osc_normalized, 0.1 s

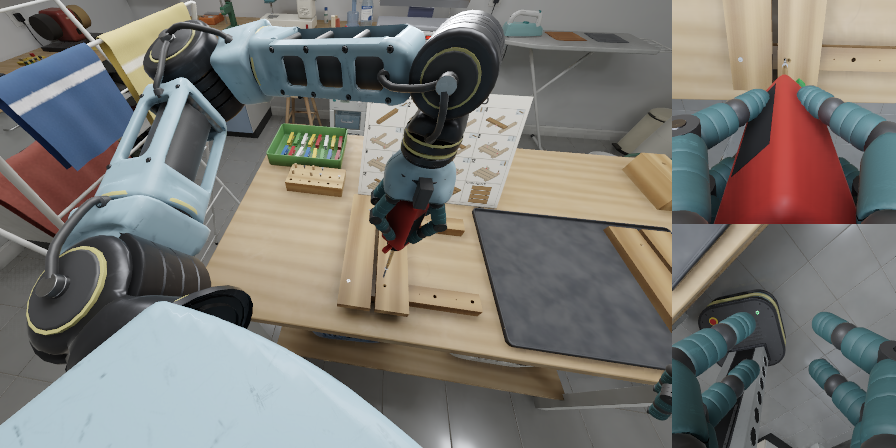R 389 -320 150, 0 1 -100, -20 -98 -1, 35, tips 19 -26 131, 19 26 131, -19 26 131, -19 -26 131. L 362 106 254, -1 1 -100, 49 -87 -1, 15, tips 21 15 129, 19 -16 130, -19 -15 129, -19 18 130. Base. Head 37 52. Camera 114 44 555, 49 38 -78, 61 -80 0

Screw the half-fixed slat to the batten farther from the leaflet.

[0.000, 0.000, 0.000, 0.000, 0.000, 0.000, 0.37, 0.000, 0.000, 0.000, 0.000, 0.000, 0.000, 0.000, 0.000, 0.000, 0.000, 0.000, 0.000, -0.002, -0.005, 0.000, 0.000, 0.000, 0.000, 0.99, 0.000, 0.000, 0.000, 0.000, 0.000, 0.000, 0.000, 0.000, 0.000, 0.000, 0.000, 0.000, 0.000, 0.000, 0.000, 0.000, 0.000]
